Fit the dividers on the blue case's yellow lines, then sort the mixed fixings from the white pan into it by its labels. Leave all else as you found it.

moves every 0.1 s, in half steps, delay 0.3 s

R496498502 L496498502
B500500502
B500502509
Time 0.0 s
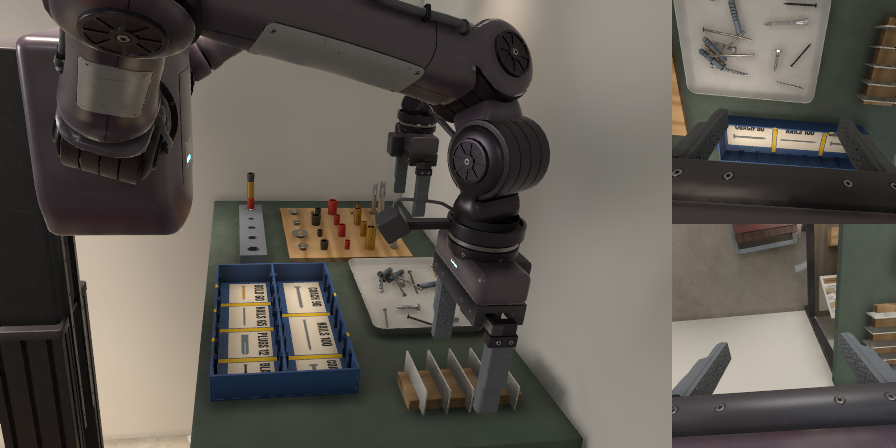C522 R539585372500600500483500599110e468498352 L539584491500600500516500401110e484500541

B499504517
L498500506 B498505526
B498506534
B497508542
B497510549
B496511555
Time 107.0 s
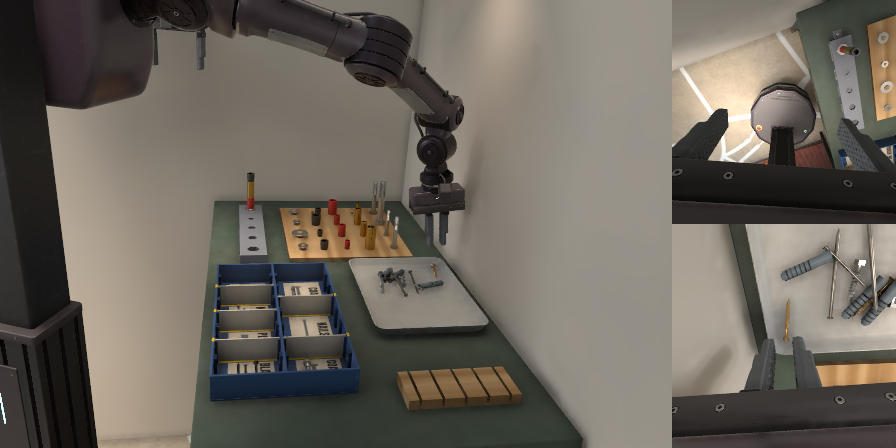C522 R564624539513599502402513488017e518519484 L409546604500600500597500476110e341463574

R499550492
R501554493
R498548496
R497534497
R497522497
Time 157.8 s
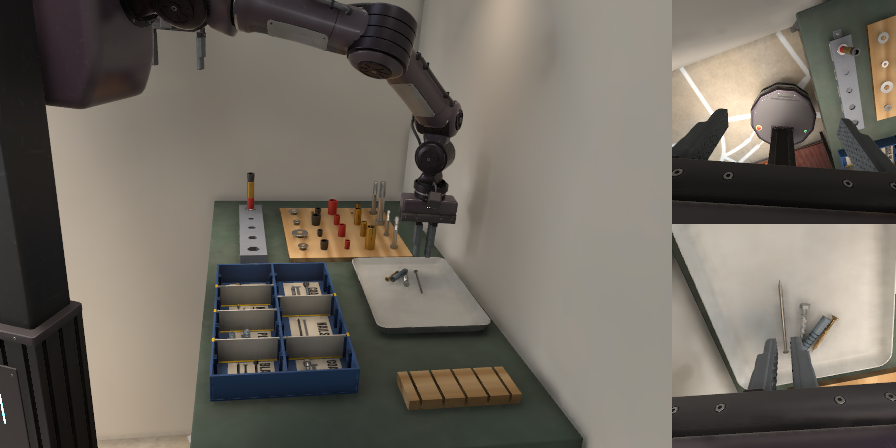C522 R555628527499600500400499498013e519517477 L409546604500600500597500476110e341463574

R497530497
R497518497
R497510497
R497502497
R497500497501500498488
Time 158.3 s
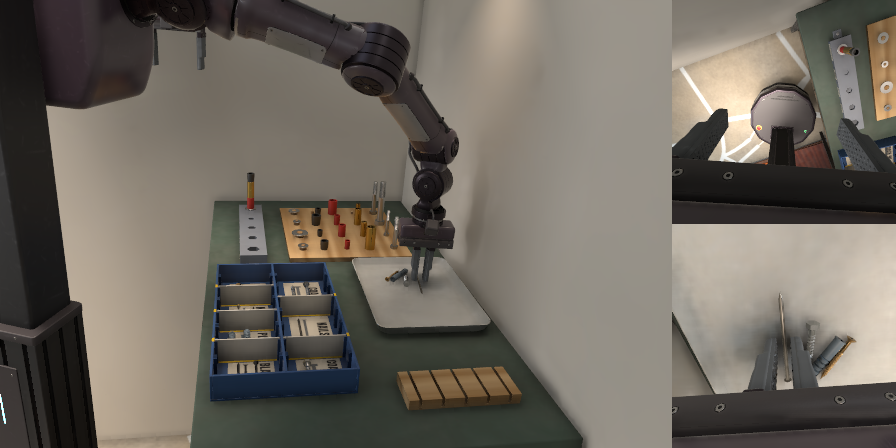C522 R555641526499600500400499498013e517524482 L409546604500600500597500476110e341463574

hold
hold
hold
hold
hold
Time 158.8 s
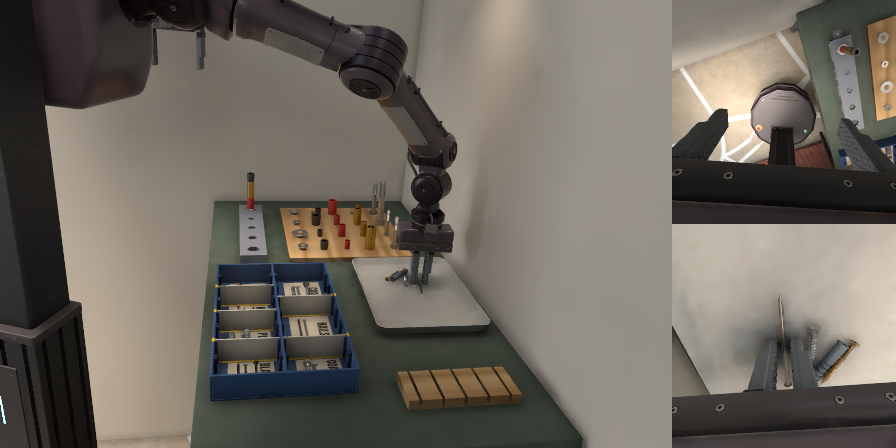C522 R555641526500600500400500498013e517524482 L409546604500600500597500476110e341463574

hold
hold
R496476499
R494448498
R494424492
R482418481
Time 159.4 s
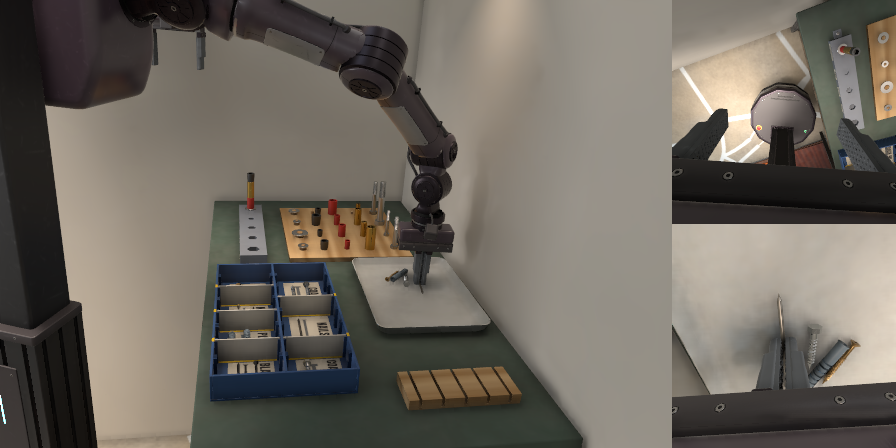C522 R555640526500600500400500498003e517522481 L409546604500600500597500476110e341463574

R453442451500496500500
R421472420499494502500
R407490406500492500500
R404496403502492501500
R403498404500492503500
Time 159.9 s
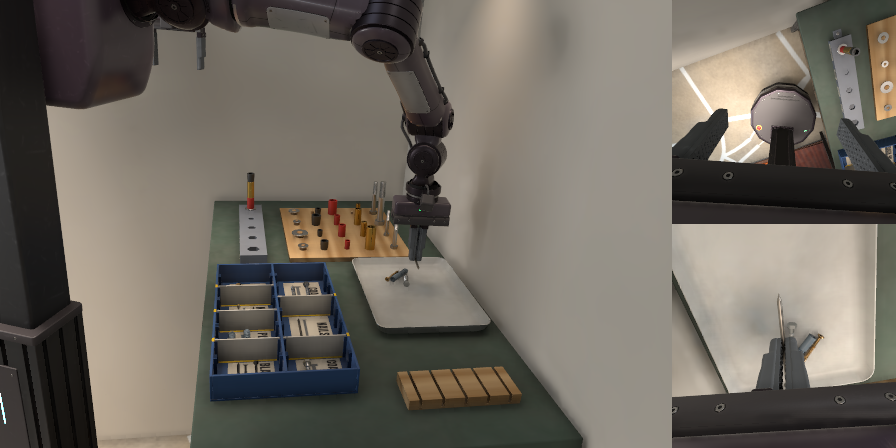C522 R543624513500600500400500495003e519503467 L409546604500600500597500476110e341463574

R404500406499492502500e485450471
R406500404500492500500e486458480
R407498406502494501500e488460489
R409498407500494500500e491472495
R415506415500494500500
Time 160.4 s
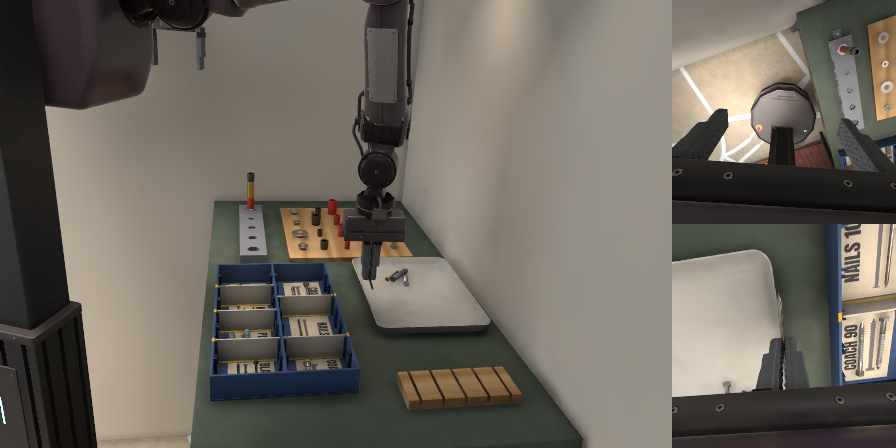C522 R519624490500600500401500488003e515485459 L409546604500600500597500476110e341463574

R442532441500496500500
R471556472
R489562491500498500500
R498554499
R498540499
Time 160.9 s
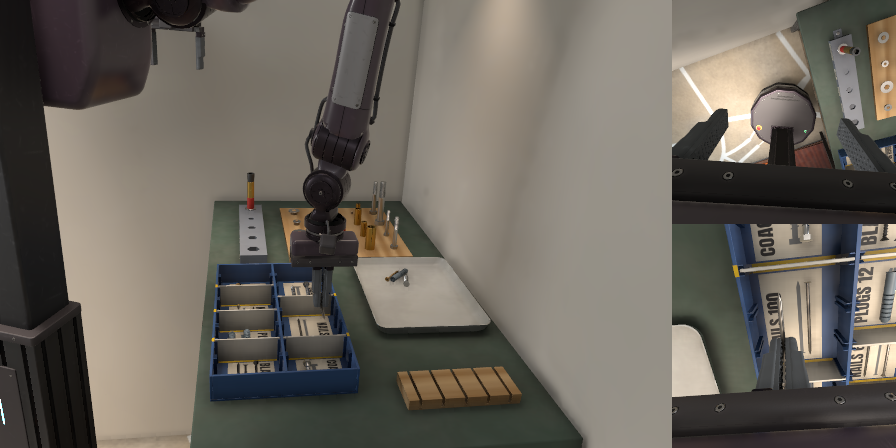C522 R501632471500600500401500484003e516487460 L409546604500600500597500476110e341463574

R497526497500500500500
R497512497
hold
hold
hold
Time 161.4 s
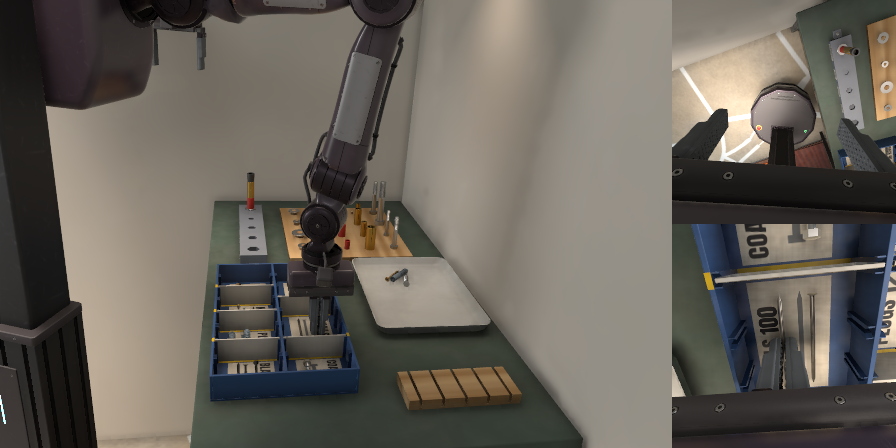C522 R501641471499600500401499484003e518498462 L409546604500600500597500476110e341463574

hold
hold
R497498497500500500510
hold
hold
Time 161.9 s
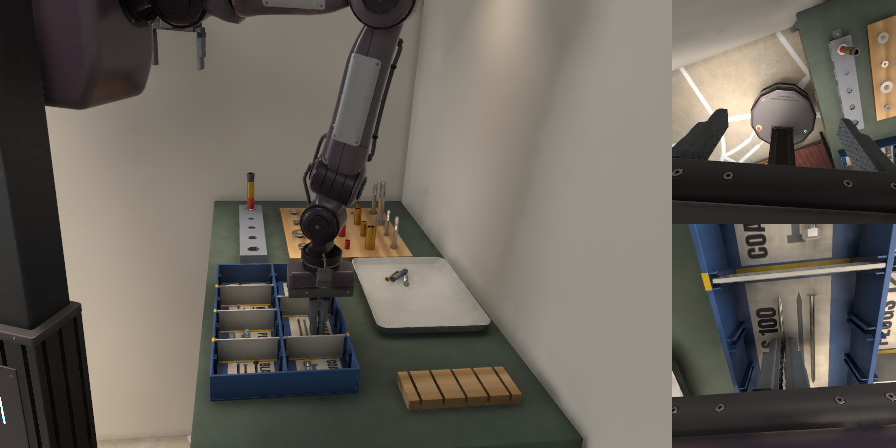C522 R502641471500600500401500484003e518498462 L409546604500600500597500476110e341463574

hold
R498488499
R498466499
R499444502
R500426503
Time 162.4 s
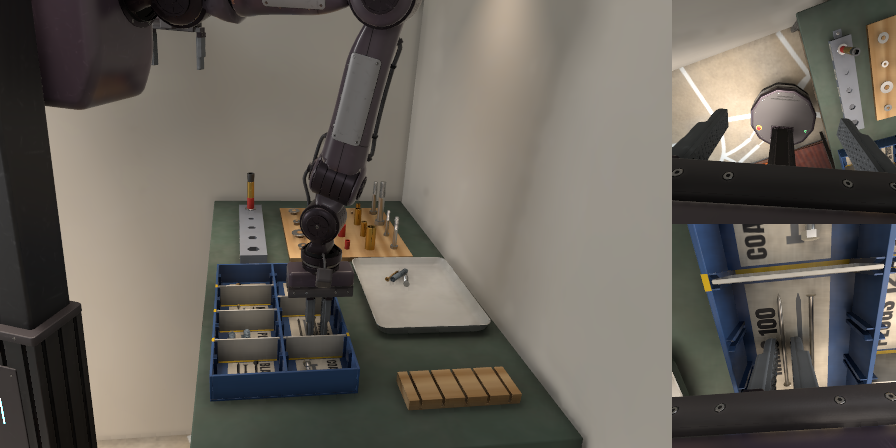C522 R502640471499600500401499484013e518497462 L409546604500600500597500476110e341463574

R517432523500504500509
R548458555500508500500
R569480579500512500500
R580494588500514500500
R583500591500514500500
